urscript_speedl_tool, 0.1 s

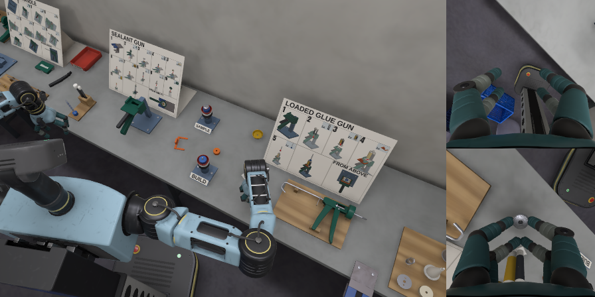R 64 1112 452, 0 100 0, -98 1 -19, 19, tips 19 -17 130, 19 18 131, -19 6 127, -19 -7 127. L -716 988 696, 0 100 0, 98 0 20, 59, tips 19 37 131, 19 -38 131, -19 -37 131, -19 37 131. Base. Camera 1180, -4 86 51, 100 5 0

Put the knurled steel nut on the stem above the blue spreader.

speedl(in_tool([-0.059, 0.046, -0.077, 0.01, -0.02, -0.71]), a=5) # right
rq_move(245) # right
set_thumb([0.000, 0.000, 0.000]) # right
set_index([0.000, 0.000, 0.000]) # right
set_middle([0.000, 0.000, 0.000]) # right
set_ring([0.000, 0.000, 0.000]) # right
speedl(in_tool([0.000, 0.000, 0.000, 0.00, 0.00, 0.00]), a=5) # left
rq_move(122) # left
set_thumb([0.000, 0.000, 0.000]) # left
set_index([0.000, 0.000, 0.000]) # left
set_middle([0.000, 0.000, 0.000]) # left
set_ring([0.000, 0.000, 0.000]) # left
set_base([0.000, 0.000, 0.00])
